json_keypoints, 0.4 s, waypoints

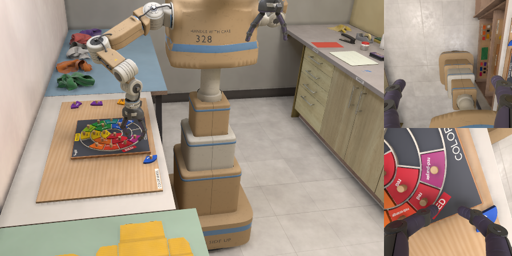R 328 -401 76, -1 0 -100, 45 89 0, 28, tips 0 -23 146, 0 22 147. L 395 109 508, 0 0 -100, 0 -100 0, 126, tips 0 75 146, 0 -74 147. Base. Camera 1718 -435 897, -85 17 -49, 18 98 3
{"right": {"points": [329.6, -401.0, 195.6, 317.2, -422.3, 75.7, 338.9, -379.2, 75.5], "thumb": [0.0, -22.6, 146.2], "index": [0.0, 22.3, 146.7]}, "left": {"points": [395.2, 109.4, 628.1, 395.1, 36.2, 508.2, 395.0, 182.3, 507.9], "thumb": [0.0, 74.5, 146.0], "index": [0.0, -74.1, 146.5]}, "base": [0.0, 0.0, 0.000]}

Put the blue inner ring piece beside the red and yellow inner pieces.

{"right": {"points": [401.5, -347.9, 190.8, 393.2, -370.9, 70.8, 408.9, -325.0, 70.7], "thumb": [0.0, -22.4, 146.2], "index": [0.0, 23.3, 146.9]}, "left": {"points": [395.3, 109.3, 628.2, 395.0, 36.0, 508.4, 395.0, 182.1, 508.1]}, "base": [-0.1, 0.0, 0.000]}
